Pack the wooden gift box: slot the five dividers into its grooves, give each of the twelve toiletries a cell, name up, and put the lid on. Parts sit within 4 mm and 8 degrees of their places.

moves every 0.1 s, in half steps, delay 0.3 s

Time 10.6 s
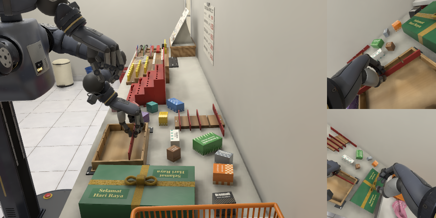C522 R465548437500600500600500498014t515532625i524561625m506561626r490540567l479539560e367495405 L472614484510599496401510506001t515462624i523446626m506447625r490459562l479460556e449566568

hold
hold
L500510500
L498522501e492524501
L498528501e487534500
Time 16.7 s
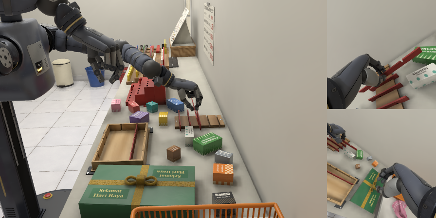C522 R465548437500600500600500498014t515532625i524561625m506561626r490540567l479539560e367495405 L527606517529596499404529501001t515461624i524445626m506445625r490459562l478460556e452561591

L401500451501500508500e498510467
L401500451501500508500e497510463
L401500451501500508500e496510461
L403502451501500508500e494512455
L404502452502500510500e492514450
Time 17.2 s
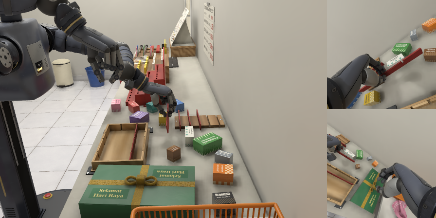C522 R465548437500600500600500498014t515532625i524561625m506561626r490540567l479539560e367495405 L500606505523597500403523500001t515461624i523446626m506445625r490459562l478460556e452563586

L404500452500500511500e489514447
L404502452499500509500e486516445
L406506454500500506500e482516440
L425520464502500506500e482520451
L446528475e483520466
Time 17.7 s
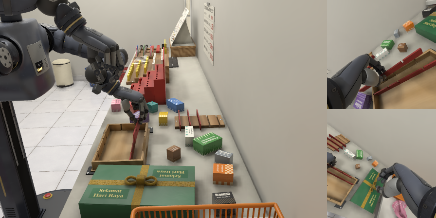C522 R465548437500600500600500498014t515532625i524561625m506561626r490540567l479539560e367495405 L476606494516599500401516501001t515461624i523446626m506445625r490459562l478460556e450566573

L472522487500500504500
hold
hold
hold
hold
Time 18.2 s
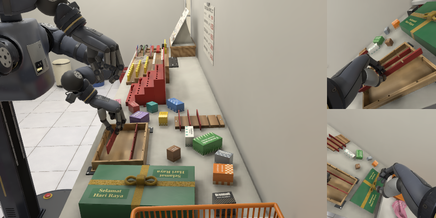C522 R465548437500600500600500498014t515532625i524561625m506561626r490540567l479539560e367495405 L456611484511599500401511501001t515461624i523446626m506445625r490459562l478460556e446571562

hold
L501496502
L501494502502500499500
L500504500510498503500
L501514497517498506500
L501514497513498506500
